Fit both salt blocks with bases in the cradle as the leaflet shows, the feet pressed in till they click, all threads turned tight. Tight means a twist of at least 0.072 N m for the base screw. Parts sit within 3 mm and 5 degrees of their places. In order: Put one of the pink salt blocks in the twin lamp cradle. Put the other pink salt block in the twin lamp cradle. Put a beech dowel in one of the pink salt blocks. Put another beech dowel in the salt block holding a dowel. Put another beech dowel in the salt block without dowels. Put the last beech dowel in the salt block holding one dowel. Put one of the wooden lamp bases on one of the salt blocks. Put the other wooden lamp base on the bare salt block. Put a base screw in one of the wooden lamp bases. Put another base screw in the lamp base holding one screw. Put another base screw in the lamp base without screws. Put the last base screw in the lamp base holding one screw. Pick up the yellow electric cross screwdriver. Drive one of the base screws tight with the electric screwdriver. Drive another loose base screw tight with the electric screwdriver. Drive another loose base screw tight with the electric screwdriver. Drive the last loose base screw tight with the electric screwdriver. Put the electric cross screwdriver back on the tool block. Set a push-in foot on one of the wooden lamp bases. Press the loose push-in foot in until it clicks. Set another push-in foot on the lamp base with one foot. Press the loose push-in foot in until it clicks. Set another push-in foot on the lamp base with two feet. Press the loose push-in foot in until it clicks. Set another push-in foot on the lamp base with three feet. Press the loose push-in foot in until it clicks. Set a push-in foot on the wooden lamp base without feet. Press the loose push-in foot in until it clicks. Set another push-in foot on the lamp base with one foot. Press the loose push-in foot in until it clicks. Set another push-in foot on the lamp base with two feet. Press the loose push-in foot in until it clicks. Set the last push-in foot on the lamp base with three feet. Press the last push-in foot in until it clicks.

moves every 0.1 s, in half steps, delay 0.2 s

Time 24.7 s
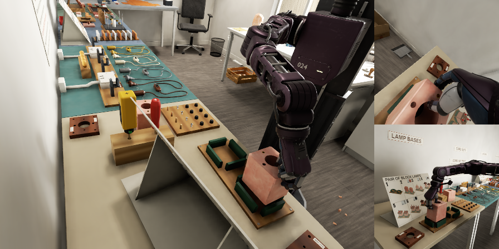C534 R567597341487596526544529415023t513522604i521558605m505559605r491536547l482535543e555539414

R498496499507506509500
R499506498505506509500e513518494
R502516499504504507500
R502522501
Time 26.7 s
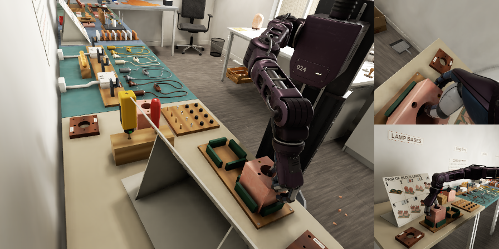C534 R566607340484595528539532414042t513513604i520566605m505567605r491535549l482534545e558547413

R501454502r500500502l500500501
R501444502l500500501
R498446507500502500500r500500502l500500501
R489454520500508500500l501500501
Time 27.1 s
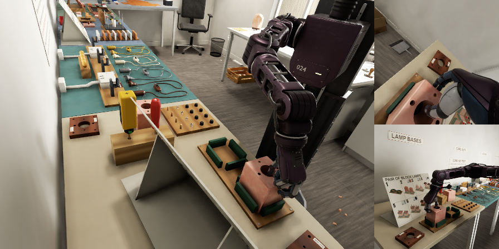C534 R566601341484595528539532414040t513513604i520566605m505566605r491535553l481534548e557545413

R477460536500512500500r500500501
R460462557498518501500
R447460571498524501500r500499501l500500501
R437460580500530500500
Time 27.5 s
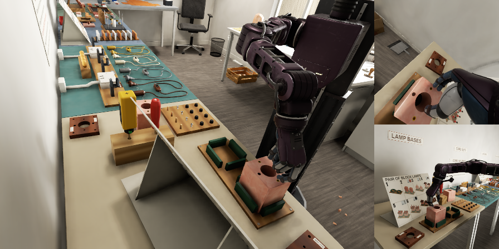C534 R562592345485595529534532412040t513513604i520566605m505566605r491535554l482534549e551539417

R431460580500534500500
R428464576499538498500l501499500
R428470575499538498500e450472581
R428474570500538500500
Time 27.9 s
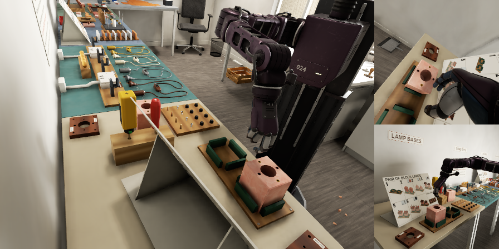C534 R550584361491595530514531406040t513513604i520566605m505566605r491534555l482533550e536532432

R429476566500540500500
R430478561498540501500
R429480558498538501500
R431482557500538500500
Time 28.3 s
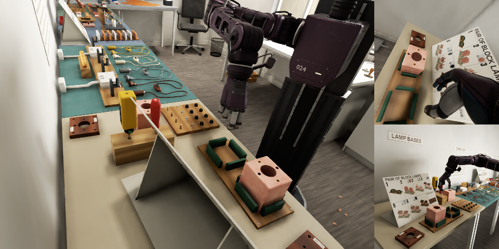C534 R535579375500595530488530405040t513513604i520566605m505566605r491534555l482533550e527528448

R430484555500538500500e487482558
R430486553498538501500e491478555
R430486553498538501500
R427490552500540500500
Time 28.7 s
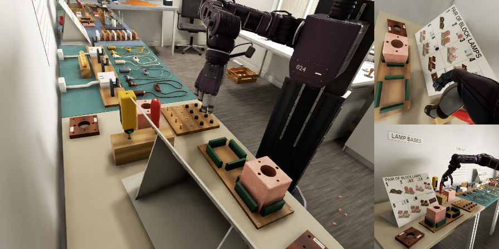C534 R521576386508596527464528411040t513513604i520566605m505566605r491534555l482533550e523526461

R425492550501540502500e497488542
R422494549499538502500e500482535
R421496551499538502500
R419500552498538501500
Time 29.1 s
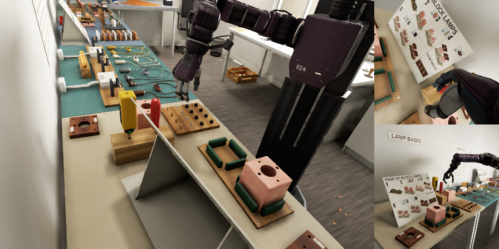C534 R506575397515596523441528424040t513513604i520566605m505566605r491534555l482533550e522524470

R415506551498540501500
R410514550498540501500
R410520548498538501500
R409532546499536502500e495522495
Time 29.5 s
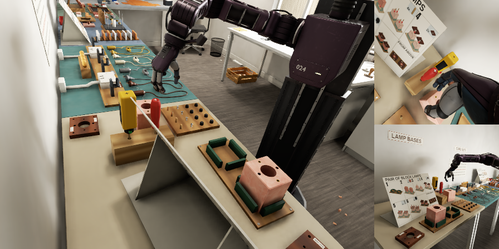C534 R489575407521596517423527442040t513513604i520566605m505566605r491534555l482533550e522524477

R414544541499532502500e496524487
R428560533501528502500
R446572523501524502500
R470570513499516502500
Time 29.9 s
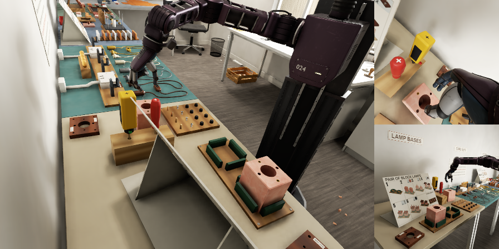C534 R471583416524596510411526462040t513513604i520566605m505566605r491534555l482533550e521528476

R489558505499510502500
R500532500
R504512499
hold
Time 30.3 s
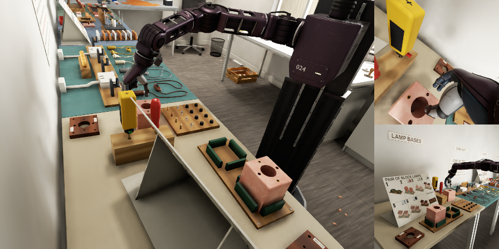C534 R465596419525597508408526472040t513513604i520566605m505566605r491534555l482533550e520535473

hold
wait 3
R501498498
R501498496
hold
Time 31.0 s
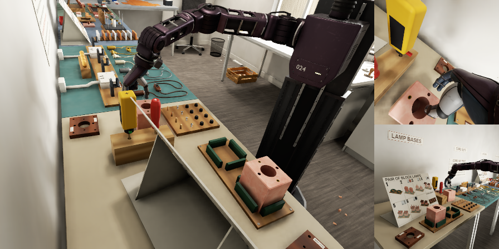C534 R465596418524597508407526472040t513513604i520566605m505566605r491534555l482533550e520536473

R504498499
hold
hold
R502516499
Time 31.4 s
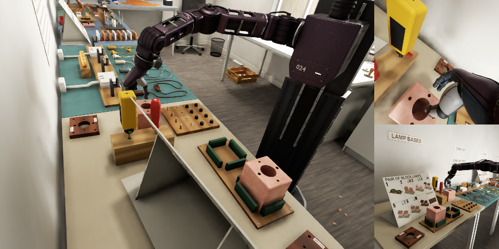C534 R465597418524597508408526472040t513513604i520566605m505566605r491534555l482533550e520536472

R502534499
R502546501
R502544501
R502542501
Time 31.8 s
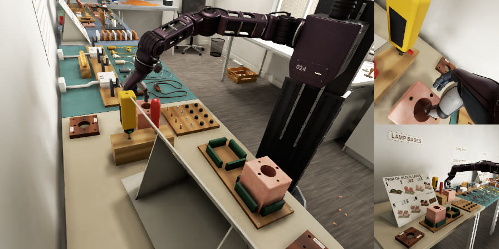C534 R465601418525597508408526472040t513513604i520566605m505566605r491534555l482533550e520538471

R502536499
R502522499
hold
R504500501
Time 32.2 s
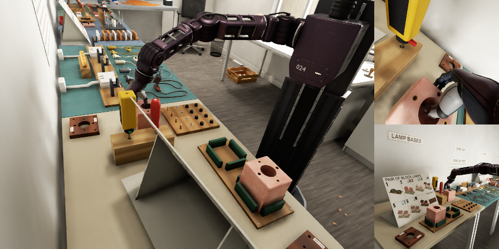C534 R465609418525597508408526472040t513513604i520566605m505566605r491534555l482533550e520543470

hold
hold
R502498499t500505500i500495500m500495500
hold
Rt500505500i500495500m500495500
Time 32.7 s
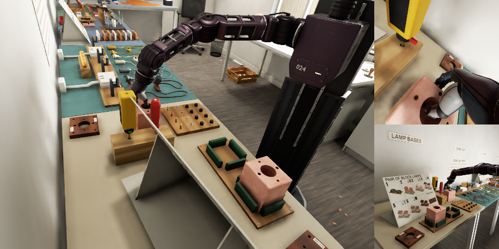C534 R465610418524597508408526472040t513513604i520566605m505566605r491534555l482533550e520544470

Rt500504500i500495500m500495500
Rt500504500i500495500m500495500
Rt500504500i500495500m500495500
Rt500504500i500499500m499500500
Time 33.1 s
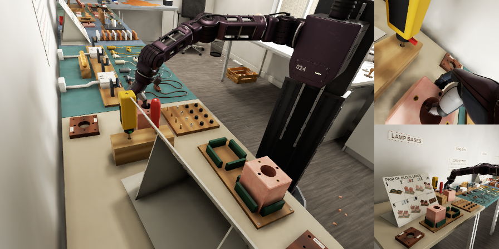C534 R465610418524597508408526472028t513519605i520559605m505559605r491534555l482533550e521544470

Rt500504500m500501500
Rt500504500i500501500
Rt500504500
Rt499505500
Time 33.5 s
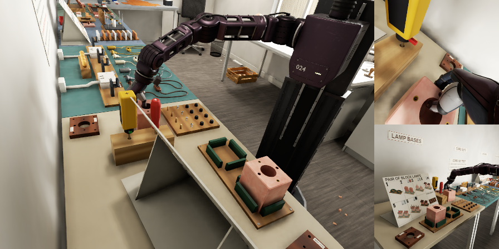C534 R465610418524597508408526472022t513523605i520558606m505558605r491534555l482533550e521544470

Rt499505500
Rt500501499i500498499m500499499
Rt502514495i499491498m500492497r500500499l500500499
Rt504527487i498484495m499485494r500500497l500500498
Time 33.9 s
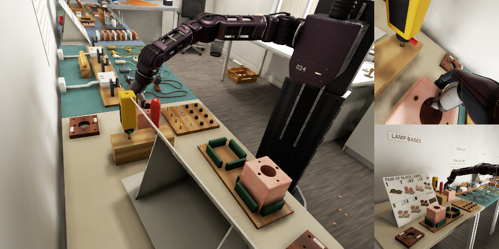C534 R465610418524597508407526472018t513528605i520558605m505558605r491534555l482533550e520544470

Rt505534481i497480493m499482492
R502490501m499484493l501500498
R502476501t505534481m499484493r500500498l501501498
R504458501m499483493r500500498
R510436497r500500498l500500498
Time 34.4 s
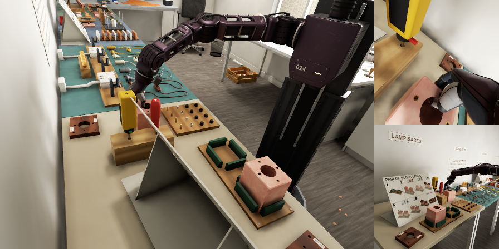C534 R465610418524597508408526472014t513529604i519556605m505556605r491533553l482533547e520543470

R522420496500498500500
R536402494499496498500r500500498l500500498
R554406493e500450529
R570416489501496498500e502454529
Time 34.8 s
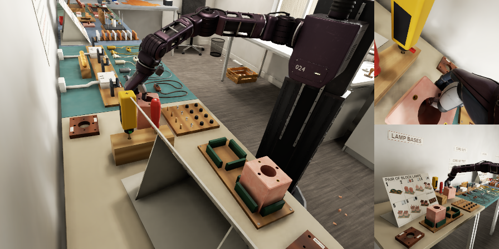C534 R467600417523597508408525471015t513529604i519556605m504556605r492533550l482533545e520539473

R585434484t504533481r500501499l500501499e505458524
R594444480501494496500e503470518
R601456476501494496500e504470507
R602466471501494496500e507462494
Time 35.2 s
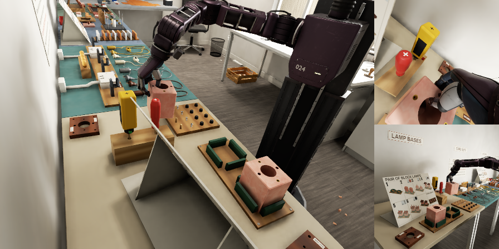C534 R481586415523597508408525469015t513529604i519556605m504556605r492534549l482534544e520530480

R605476466501494496500r500501499l500501499e506468484
R604484462501494496500e507466473
R603492458501494496500e509464460
R600498455503494497500e510470454
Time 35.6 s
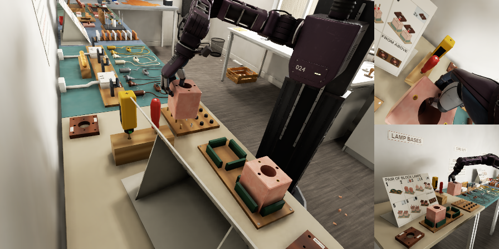C534 R500582409524597509410525465015t513529604i519556605m504556605r492535548l482535543e522524481

R597504452503494497500t503533481r500501499e509484443
R591510447e509494437
R588518444501496496500e513500428
R581524440501496496500e516506423
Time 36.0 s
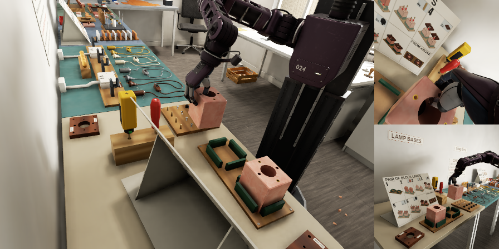C534 R519584400524597511411526462015t513529604i519556605m504556605r492536547l482535542e523518472

R569528441501496498500e517512427
R554530447499496498500e517516435
R537530461e513520451
R521528478e508520469
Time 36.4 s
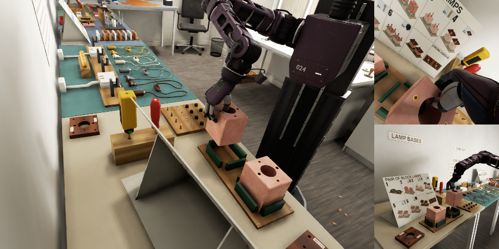C534 R533590388524596512413527459015t513529604i519556605m504556605r492536547l482535542e526520457

R508518492e504514484
Re501506496
hold
hold
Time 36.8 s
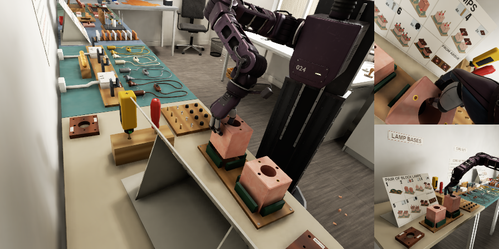C534 R537597383524596512413527459015t513529604i519556605m504556605r492536547l482535542e528524449

hold
hold
hold
hold
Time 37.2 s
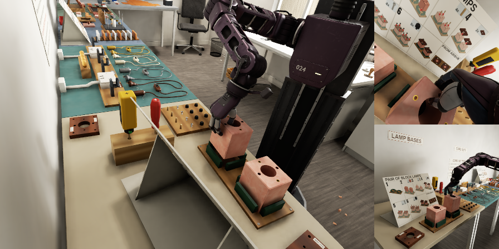C534 R537597383524596512413527459015t513529604i519556605m504556605r492536547l482535542e528524449

R505490503
hold
hold
Rt502533481
hold
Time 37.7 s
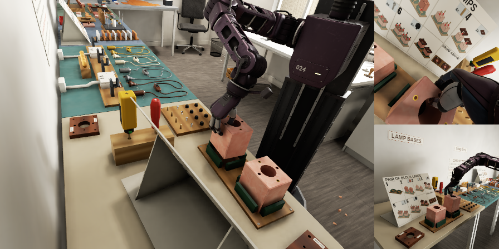C534 R537597383524596512413527458015t513529604i519556605m504556605r492536547l482535542e528524449

R502490499501498498500
R502498499503496495500
R504508499505494495500
R504516501505494495500
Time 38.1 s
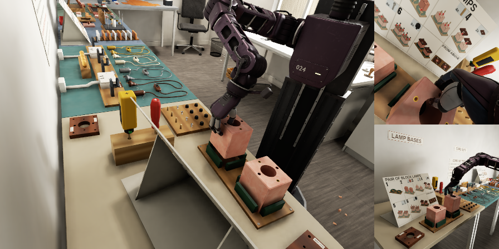C534 R537597383524596512413527458015t512529604i519556605m504557605r492536547l482535542e528524449

R504520501
R502520501
R502518501
R502518501
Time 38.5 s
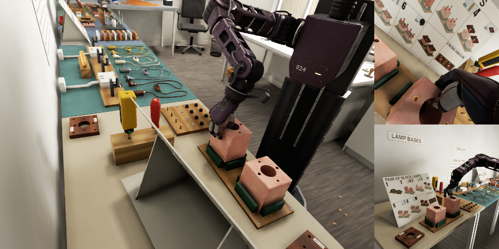C534 R537601383526595515415530456015t512529604i519556605m504557605r492536547l482535542e527527449

R502516501e502512491
R502508501e502506493
Re501498498
R502494501
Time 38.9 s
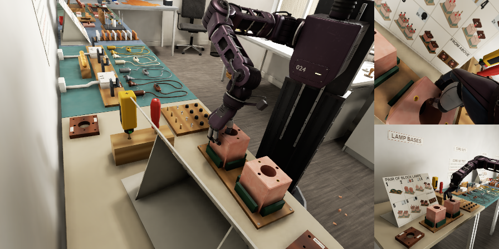C534 R537607383526595515415530456015t512529604i519557605m504557605r492536547l482535542e527530448

hold
hold
R502502501t501518493i499490497m501491497
Rt500499500i500499500m500499500
Rt500498500i500502500m500502500
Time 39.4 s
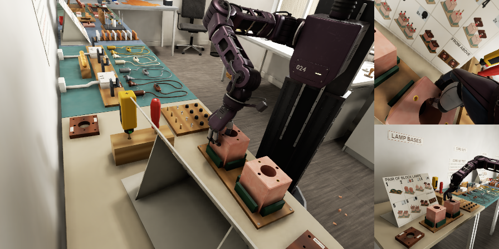C534 R537607383526596514415530456015t512529604i519556605m504556605r492536547l482535542e527530447

Rt500497500i500504500m499504500
Rt500487500i500510500m500511500r500500501l500500501
Rt500484500i500512500m500512500r500498505l501498504
R504498501t500489500i501505500m501505500r500499504l500499503
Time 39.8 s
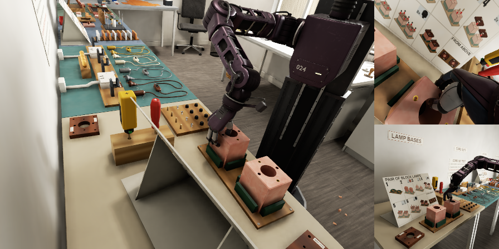C534 R537607383527595515416530456022t512525604i519560605m504560605r492536547l482535542e527530447

Rt500496500i501499500m501499500r500498503l500498505
R502486499r500499504l500499503
R502464499l501499503
R502448501r500501503
